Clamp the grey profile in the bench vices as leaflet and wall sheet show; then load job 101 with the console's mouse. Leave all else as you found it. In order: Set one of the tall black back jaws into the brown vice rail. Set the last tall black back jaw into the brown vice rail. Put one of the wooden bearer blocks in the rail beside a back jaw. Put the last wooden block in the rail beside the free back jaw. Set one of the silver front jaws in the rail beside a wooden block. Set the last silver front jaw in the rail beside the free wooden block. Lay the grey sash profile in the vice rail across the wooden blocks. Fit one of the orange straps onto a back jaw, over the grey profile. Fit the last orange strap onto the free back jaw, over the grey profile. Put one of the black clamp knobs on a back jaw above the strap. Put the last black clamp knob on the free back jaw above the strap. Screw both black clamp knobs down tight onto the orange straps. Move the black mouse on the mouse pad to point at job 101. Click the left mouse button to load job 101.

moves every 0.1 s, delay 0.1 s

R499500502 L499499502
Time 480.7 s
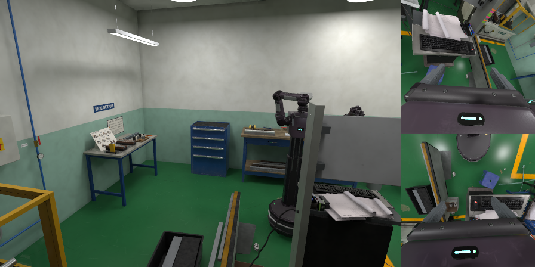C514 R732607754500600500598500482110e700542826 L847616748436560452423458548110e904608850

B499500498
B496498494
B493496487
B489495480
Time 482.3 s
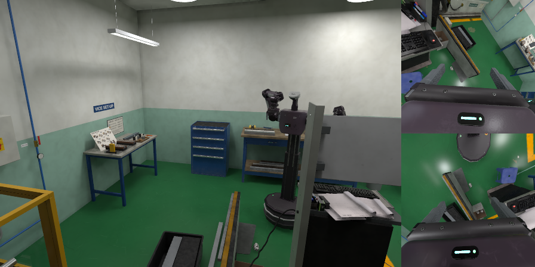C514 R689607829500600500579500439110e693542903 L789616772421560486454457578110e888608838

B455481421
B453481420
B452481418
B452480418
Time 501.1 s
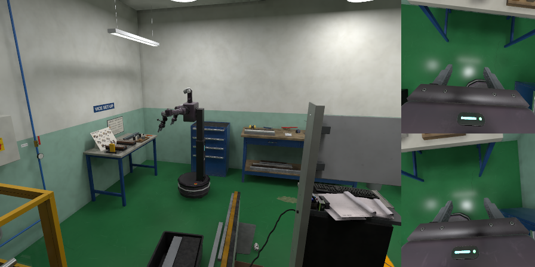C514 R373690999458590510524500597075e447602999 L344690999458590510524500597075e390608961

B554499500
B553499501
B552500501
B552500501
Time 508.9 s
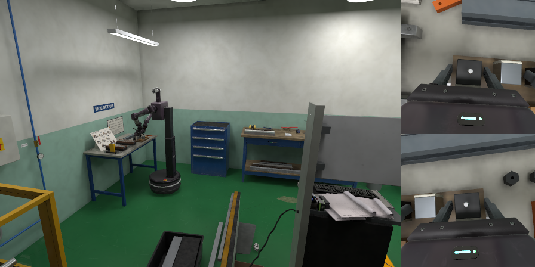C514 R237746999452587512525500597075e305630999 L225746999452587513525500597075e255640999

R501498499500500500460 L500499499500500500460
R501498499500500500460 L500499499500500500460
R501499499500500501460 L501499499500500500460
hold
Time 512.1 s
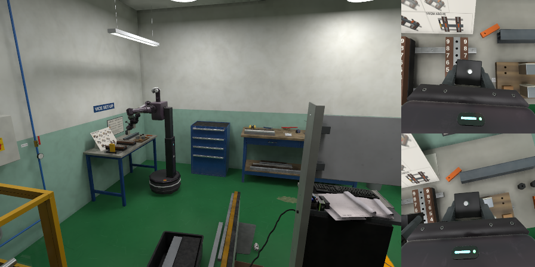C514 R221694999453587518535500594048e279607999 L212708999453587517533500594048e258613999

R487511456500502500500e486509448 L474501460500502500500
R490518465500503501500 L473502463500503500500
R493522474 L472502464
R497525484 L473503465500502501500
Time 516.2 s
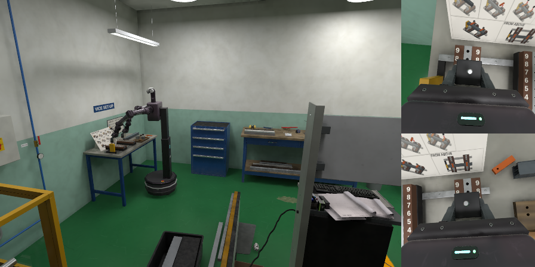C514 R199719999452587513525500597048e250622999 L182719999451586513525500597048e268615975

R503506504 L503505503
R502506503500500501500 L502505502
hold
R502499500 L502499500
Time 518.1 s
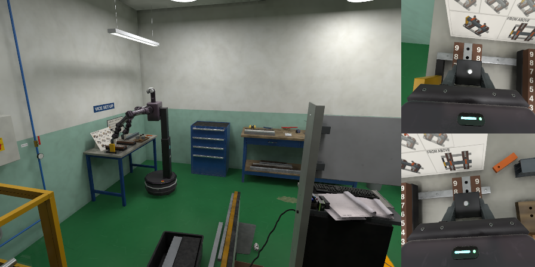C514 R199724999451586513525500597048e250624999 L183723999452587512525500597048e267617976

R501501501 L502500500
R501502500 L501502499
R501503500 L500503499
R502503500 L501503500
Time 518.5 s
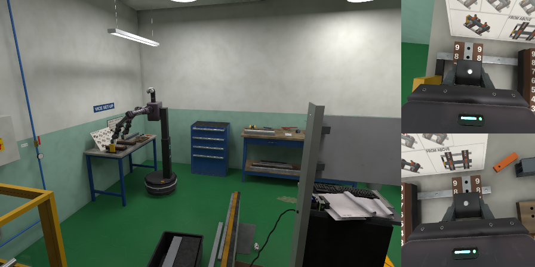C514 R198725999451586513525500597048e251625999 L182725999452587512525500597048e267617976

R502503500 L501503501
R502502500 L502502501
R502502501 L502502500
R502503502 L502503500
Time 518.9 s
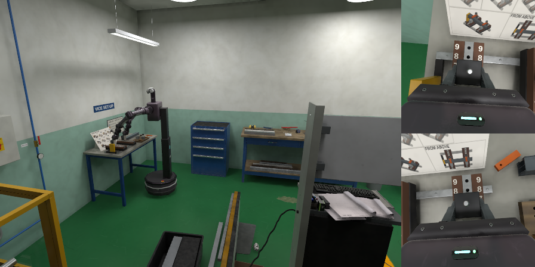C514 R198727999451586513525500597048e251626999 L182727999452587512525500597048e266618977

R502503501 L502503501
R501504502 L501503501
R501503502e502509499 L501503501
R501503502e502509501 L501503500
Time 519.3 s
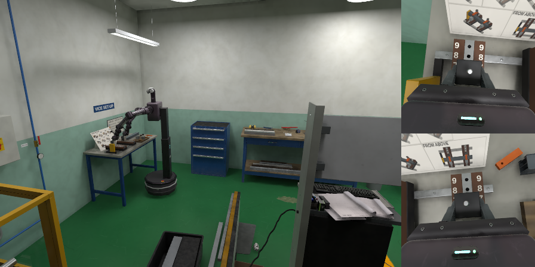C514 R198730999451586512525500597048e252628999 L182730999452587512525500597048e266620978

R501503502e502507499 L501502500
R501502502e502506498 L501501500
hold
hold
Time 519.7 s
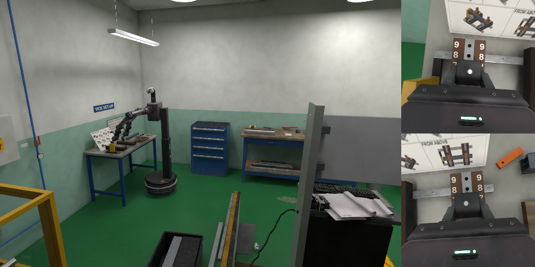C514 R198731999451586512525500597048e252631999 L182731999452587513525500597048e265621979

R501498501 L501498501
hold
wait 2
R502497501 L502497501
L502497501500500500500
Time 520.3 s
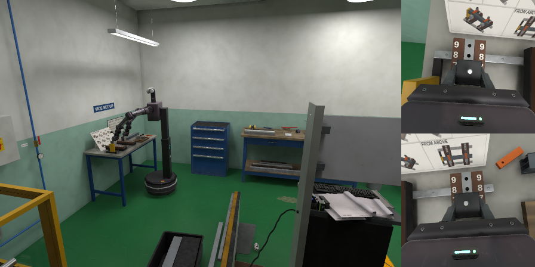C514 R198731999451586513525500597048e252631999 L182731999452587512525500597048e265621979

hold
hold
R502499501500500500527 L501498501500500500527
hold
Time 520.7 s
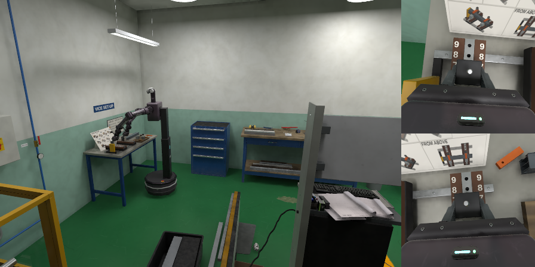C514 R198731999451586513525500597048e252631999 L182731999452587513525500597048e265621978

hold
hold
hold
hold
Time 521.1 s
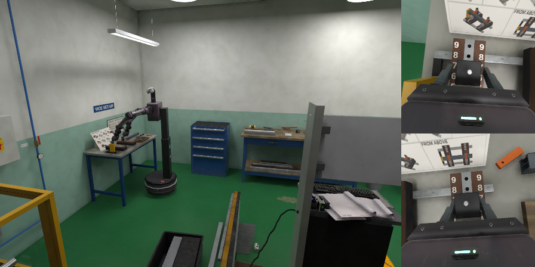C514 R199731999451586513525500597061e252631999 L182731999452587513525500597075e265620979

R501499501
hold
hold
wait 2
R513496498 L501486500499500501500
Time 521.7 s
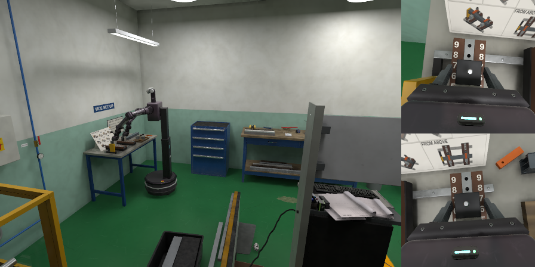C514 R198731999452587513525500597075e252631999 L182731999452587513525500597075e265621979

R525493495 L502472500
R532491497 L503464504500500501500
R534490503 L506463508
R534490514 L511467518
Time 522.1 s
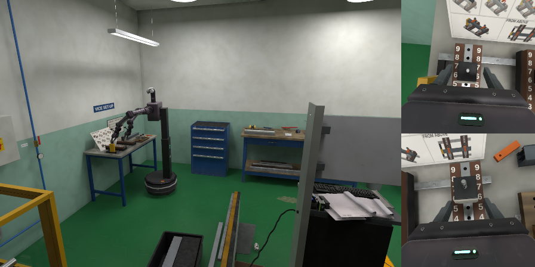C514 R209728999451587512525500597075e252630999 L183719999451586512525501597075e268616975

R534491524 L517474528
R533492531 L522485538
R531494535 L526495544500500499500e488498509
R530494537500500499500e499493530 L528500545e484499513
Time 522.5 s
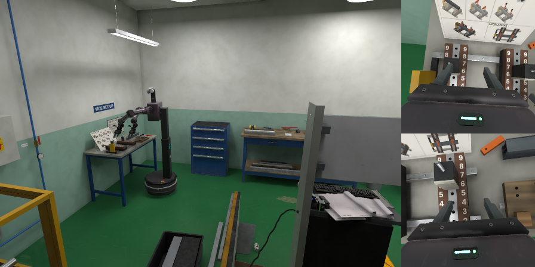C514 R224725999451586512525500597075e250629999 L191710999451587512525501597075e270613974

R530494538e500490529 L528501544
R529495538e499483523 L529502545
R528496538e499483523 L528503545
R527497540500500499500e504488529 L528504545500500499500
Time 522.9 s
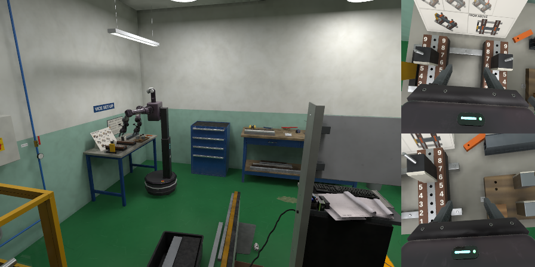C514 R237722999452587512524501597075e250624999 L203711999452587512525500597075e263613980

R525499541 L528505545
R522500543e512497541 L528506545
R521501543e517498544 L528508545
R520501543e524498551 L527509545
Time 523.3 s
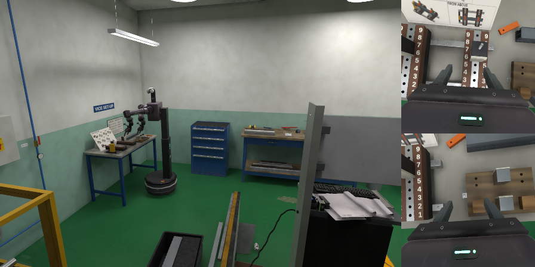C514 R247722999453587511524501597075e254621999 L215714999453587512525500597075e253617992

R518502544500500499500e538497561 L527510544499500499500
R516504545e551493566 L528511543
R514505544e556486559 L527512542
R512504539500500500500e552483545 L524511537
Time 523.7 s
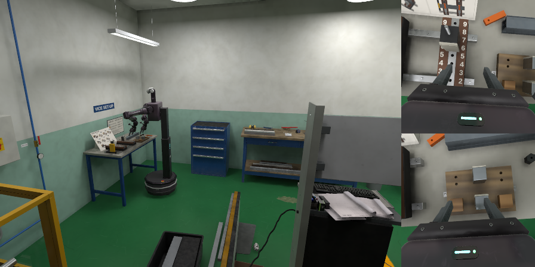C514 R254724999454588512525500597075e270619999 L227719999454588511525501597075e244625999

R510503532e558493537 L521510531
R508504530e572505535 L520511530
R509505536e581507528 L523514534
R510507541e573502517 L526515539
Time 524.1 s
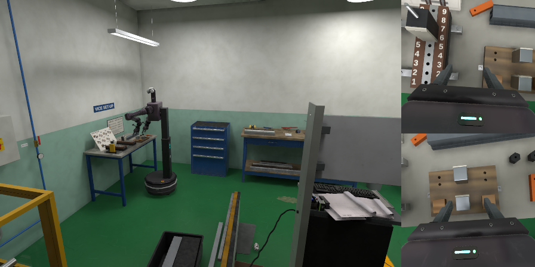C514 R259726999454588512525500597075e297617999 L236724999454588511525501597075e243634999

R510510537e550499507 L527516541500500499500
R507513527e527501501 L525516539
R503518515e502505499 L521515532
R502521506e488509498 L516514524
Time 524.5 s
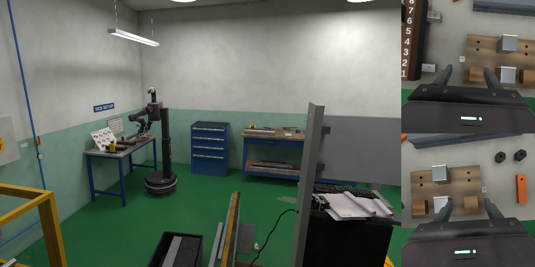C514 R262731999454588511525501597075e321617999 L248732999454588511525501597075e248643999

R501516500 L509514513
R501510499 L505512505
R502505498 L503507501
R502502499 L502503500
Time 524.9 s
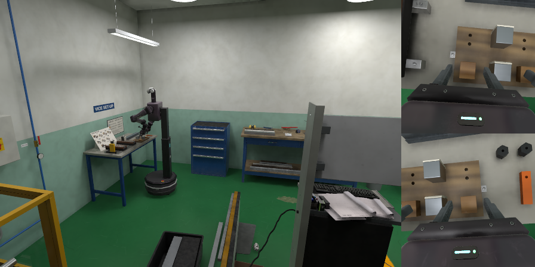C514 R262738999454588511525500597075e316620999 L251738999454588511525501597075e253647999

R501501499e502502500
R501501499 L501501499
hold
R500499499500500500500
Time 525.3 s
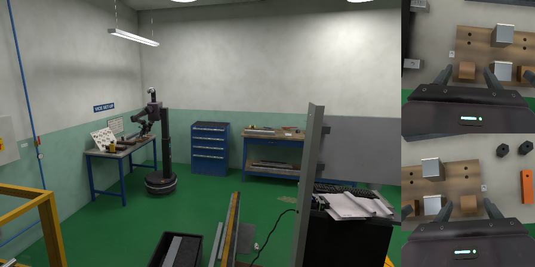C514 R263739999454588511525500597075e316621999 L251739999454588511525501597075e253647999

hold
hold
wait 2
R501499498 L500500498
R501499497 L500500497
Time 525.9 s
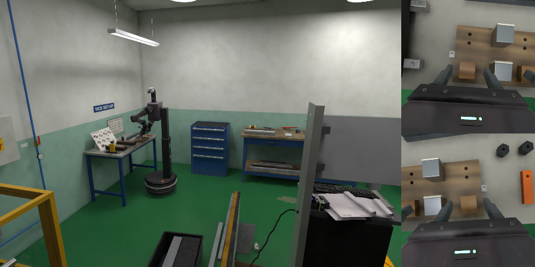C514 R262739999454588511525500597075e316621999 L251739999454588511525501597075e253647999

hold
hold
hold
R502509499 L501508498
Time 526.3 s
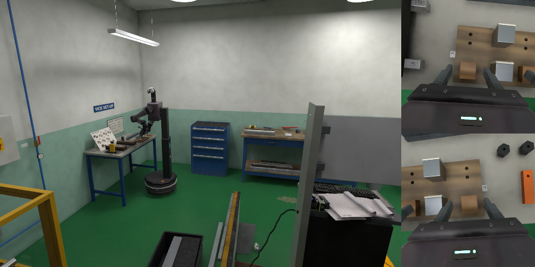C514 R262739999454588511525500597075e316622999 L251739999454588511525501597075e253647999

R502518499e490513497 L501517498
R501519499e493514497 L500519499
R501516500e495513497 L500516499e505508500
R501514499e495512497 L501514499e506511496
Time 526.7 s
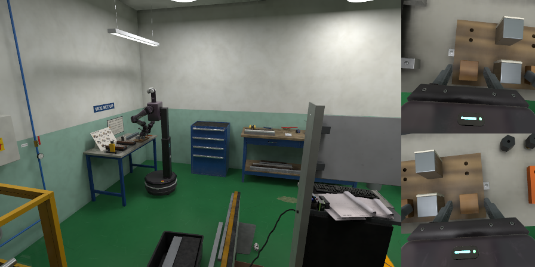C514 R262746999454588511525500597075e313626999 L250746999454588511525501597075e254649999

R501513498e496511497 L501513498e505509498
R501508499e498507498 L501508498
hold
hold
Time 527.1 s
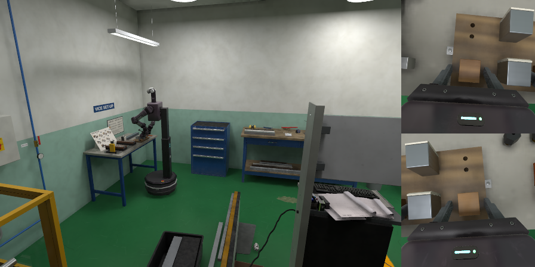C514 R262751999454588511525500597075e311631999 L251751999454588511525501597075e256652999

R501499499500500500460 L501499499500500500460
R501499499500500500460 L501499499500500500460
R501499499500500500460 L501499499500500500460
hold
R501499499500500500460 L501499499500500500460
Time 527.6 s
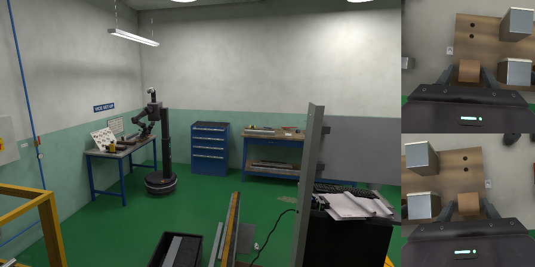C514 R263751999454588511525501597060e311631999 L251751999454588511525501597060e256652999

R501499499500500500460 L501499499500500500460
R501499499500500500490 L500500497500500500490
R501499499501500500490 L500500497500500500490
R501499499501500500490 L500500497500500501490
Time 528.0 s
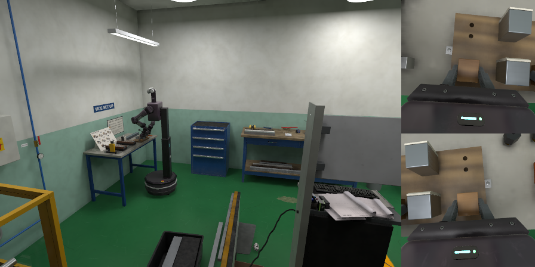C514 R263751999454588511525501597047e311630999 L251751999455588511525500597047e256652999

R501499498500500500500
hold
hold
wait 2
R501485499 L500485497
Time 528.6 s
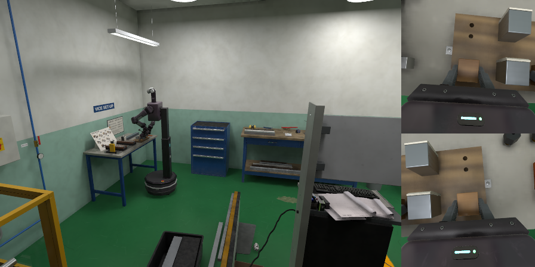C514 R263751999454588511525500597047e311631999 L251751999454588512525500597047e256652999

R500471498 L499470495
R497465495 L494466485
R494465490 L490470474500500500500
R487469481 L484478463
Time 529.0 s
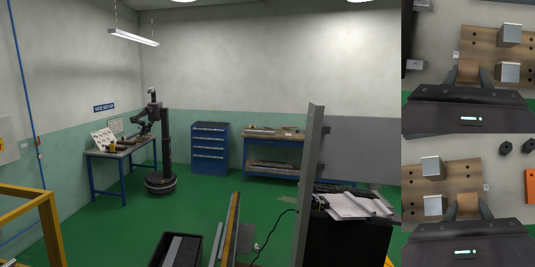C514 R261737999454588511525501597047e318623999 L248738999454588512525500597047e251648999

R480475473 L480485455
R474482466 L479488452
R471489462 L479488452
R470491460 L480488452
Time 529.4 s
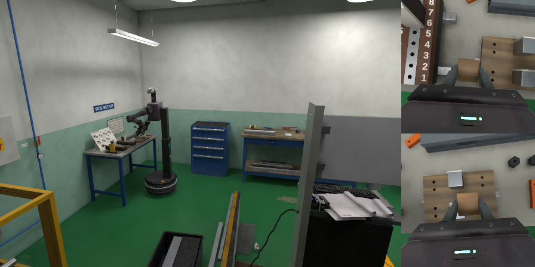C514 R252729999454588511525501597047e312625999 L240732999454588512525500597047e246642999

R471491460 L480488452e498472454
R474492460e452523472 L480489452e502471455
R475493459 L480490452e508473454
R476493457 L480491452e513475454
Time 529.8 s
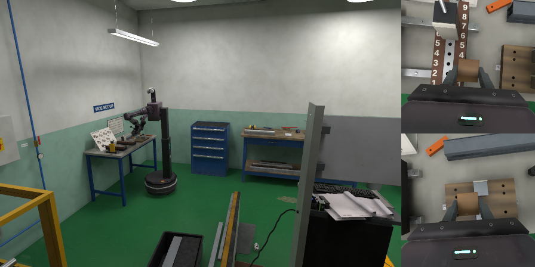C514 R238726999454588511524501597047e291635999 L230727999454588511525501597047e245630999

R478494456 L480492451e517476455
R480495455 L480493451
R482496454 L480494452e527488458
R484497454 L480495452e531494460
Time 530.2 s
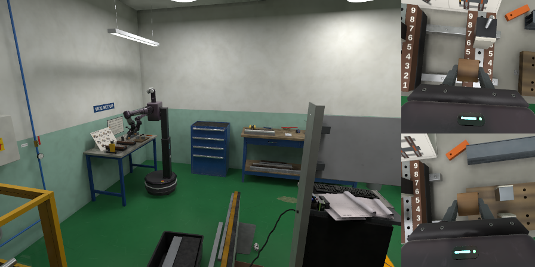C514 R228724999454588511525500597047e274646999 L221724999454588512525500597047e253620992

R486497453 L479497452e533500465
R487498452 L479497451e532500471
R489499453 L480498451
R490499453 L479498452
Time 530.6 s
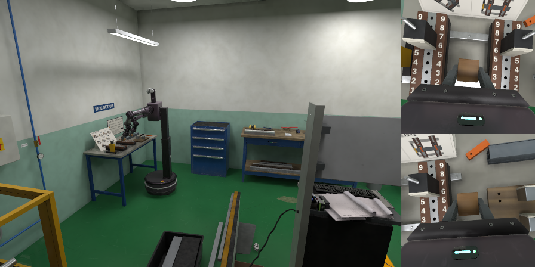C514 R221723999454588512525500597047e264651999 L211723999454588512525500597047e268618976

R490499453 L480499453
R492501457 L481500457
R493504462 L483502461
R495509473 L488508471
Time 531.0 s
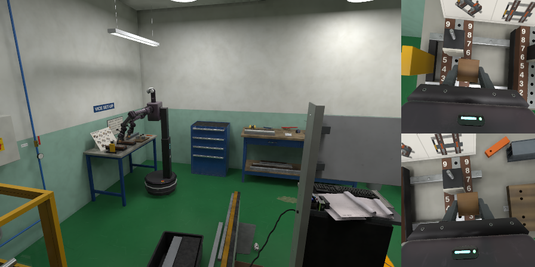C514 R216724999454588512525500597047e260651999 L202724999454588512525500597047e277616969

R498512484 L493512483
R500508494 L498509493
R501502500
hold
